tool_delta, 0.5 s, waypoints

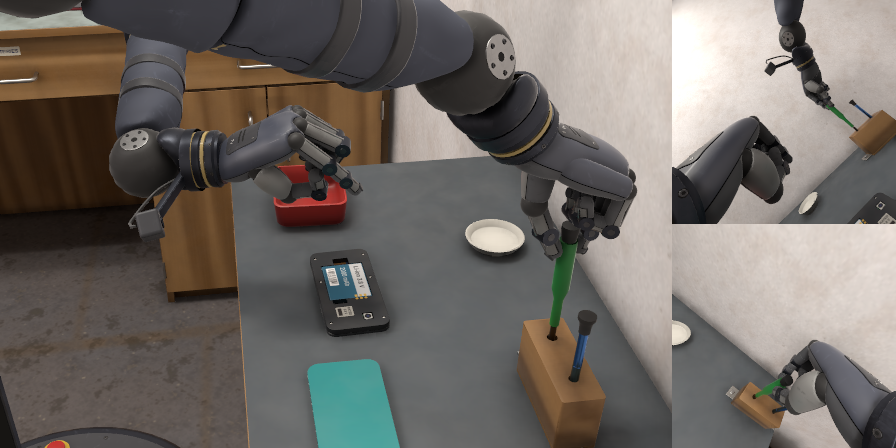R 199 439 626, 7 100 2, 97 -7 25, 2, tips 16 35 124, 16 59 126, 6 45 62, -10 43 56, -21 39 53. L 12 473 779, 87 49 -1, -48 86 18, 0, tips 21 -44 81, 17 -48 124, 6 -44 74, -10 -40 66, -23 -38 60. Base. Camera 1489, 0 56 83, 100 1 0

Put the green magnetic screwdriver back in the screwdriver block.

R500499514500500500498t503522491i504477491m500500500r500499499l501500500 L500500500t500500500i500500501m500500501r500500500l500500500 B500500500
